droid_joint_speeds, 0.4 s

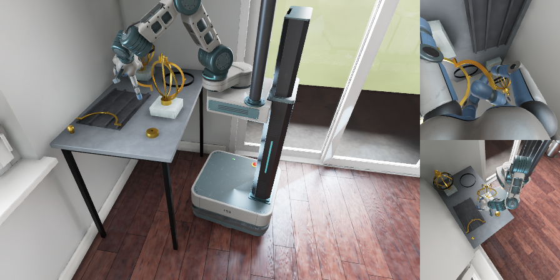R joints -66 14 23 109 64 39 47, 504 239 984, 45 -56 -70, 58 -41 70, 84, tips 0 -126 136, 16 0 157, 0 -23 99, -15 0 157. Torso joints 568. Base. Camera -201 1130 1457, 26 -74 -62, -94 -34 2

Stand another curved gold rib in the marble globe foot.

[-0.13, 0.16, -0.14, 0.35, -0.17, -0.02, 0.67, 0.48, 0.000, 0.000, 0.000, 0.000, 0.000, 0.000, 0.000, 0.000, 0.000, 0.000, 0.000, 0.000, 0.000, 0.000, 0.000, 0.000]
